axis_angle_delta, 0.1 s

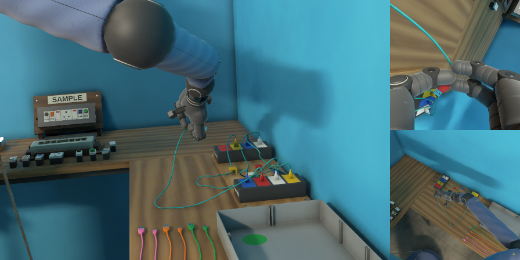R 702 48 160, 5 79 -62, -23 61 76, 0, tips 0 -10 158, 15 4 160, -15 4 160. Base. Camera 339 -1481 537, 23 94 -24, 96 -26 -6

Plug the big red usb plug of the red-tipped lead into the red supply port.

position: 3.0 2.0 0.0; rotation: 0.35 0.69 -0.64 20.4; thumb: 0.0 0.2 -0.1; index: 0.0 -0.2 -0.1; middle: 0.0 -0.2 -0.1
base: 0.0 0.0 0.0
